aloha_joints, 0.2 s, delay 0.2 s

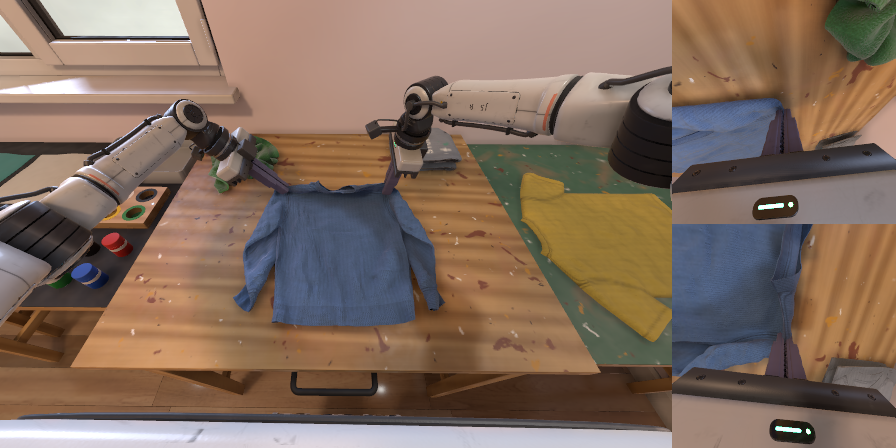R joints 97 16 -117 57 -71 62 -54, 640 -130 858, 17 9 -98, 99 1 17, 2. L joints 66 29 -57 53 93 -75 -80, 639 153 858, 14 -58 -80, 99 0 17, 3. Torso joints 341. Base. Camera 147 1 1305, 63 1 -77, 1 -100 0
[1.151, 0.497, -0.993, 0.918, 1.621, -1.302, -1.390, 0.02, 1.693, 0.276, -2.047, 0.989, -1.247, 1.087, -0.944, 0.02, 0.341, 0.000, 0.000, 0.000]

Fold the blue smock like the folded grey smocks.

[1.153, 0.439, -0.984, 0.799, 1.600, -1.245, -1.487, 0.04, 1.643, 0.238, -2.045, 0.897, -1.273, 1.032, -0.979, 0.00, 0.341, 0.000, 0.000, 0.000]
